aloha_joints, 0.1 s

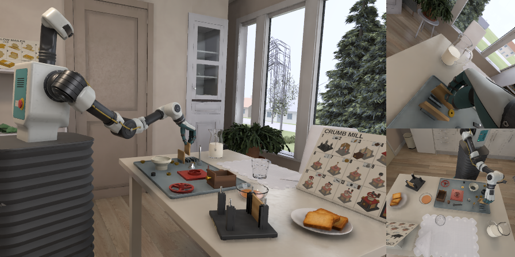R joints 57 -10 57 -20 -74 21, 713 -169 867, 0 0 -100, 96 -27 0, 2, tips 16 40 124, 21 58 126, 4 55 125, -12 52 122, -28 53 109. Torso joints 275. Base. Camera -419 -1216 1143, 74 66 -12, 67 -75 3
[0.990, -0.170, 0.995, -0.342, -1.285, 0.366, 0.02, 0.016, 0.040, 0.124, 0.021, 0.058, 0.126, 0.004, 0.055, 0.125, -0.012, 0.052, 0.122, -0.028, 0.053, 0.109, 0.275, 0.000, 0.000, 0.000]

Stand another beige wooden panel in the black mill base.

[0.988, -0.159, 1.032, -0.333, -1.329, 0.363, 0.00, 0.016, 0.055, 0.118, 0.020, 0.048, 0.122, 0.004, 0.050, 0.124, -0.012, 0.050, 0.121, -0.028, 0.053, 0.109, 0.275, 0.000, 0.000, 0.000]
